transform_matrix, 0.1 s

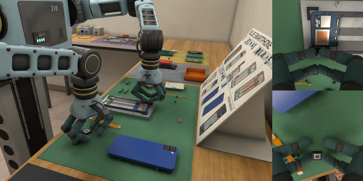R 360 -174 -5, 0 0 -100, -46 -89 0, 23, tips 19 -19 109, 19 20 109, -19 20 109, -19 -20 109. L 469 50 15, 0 1 -100, -100 -1 0, 3, tips 19 9 110, 19 -10 109, -19 -6 108, -19 6 107. Base. Camera 619 -554 349, -28 86 -42, 95 32 2
right matrix: 0.887 -0.461 0.000 0.360 -0.461 -0.887 -0.002 -0.174 0.001 0.002 -1.000 -0.005; gripper: 0.023; thumb: 0.019 -0.019 0.109; index: 0.019 0.020 0.109; middle: -0.019 0.020 0.109; ring: -0.019 -0.020 0.109
left matrix: 0.009 -1.000 0.004 0.469 -1.000 -0.009 0.006 0.050 -0.006 -0.004 -1.000 0.015; gripper: 0.003; thumb: 0.019 0.009 0.110; index: 0.019 -0.010 0.109; middle: -0.019 -0.006 0.108; ring: -0.019 0.006 0.107
base: 0.000 0.000 0.000

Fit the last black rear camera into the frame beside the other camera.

right thumb: 0.019 -0.020 0.108
left matrix: 0.009 -1.000 0.003 0.468 -1.000 -0.009 0.009 0.050 -0.008 -0.003 -1.000 0.009; gripper: 0.000; thumb: 0.019 0.004 0.106; index: 0.019 0.001 0.101; middle: -0.019 0.000 0.104; ring: -0.019 0.001 0.104
